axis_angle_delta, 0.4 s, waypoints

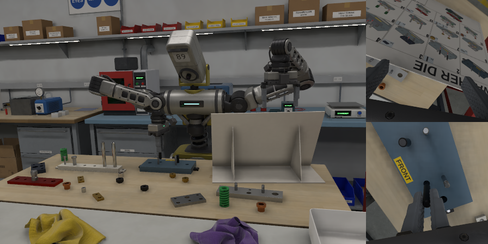R 281 -112 84, 0 0 -100, 99 -17 0, 11. L 336 395 294, 0 0 -100, -33 95 0, 110. Base. Camera 1572 344 467, -95 -25 -19, -25 97 -4

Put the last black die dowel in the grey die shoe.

right position: 0.0 0.1 -0.9; rotation: 0.60 -0.75 0.27 0.1; gripper: 0.0
left position: 0.0 0.0 0.0
base: 0.0 0.0 0.0
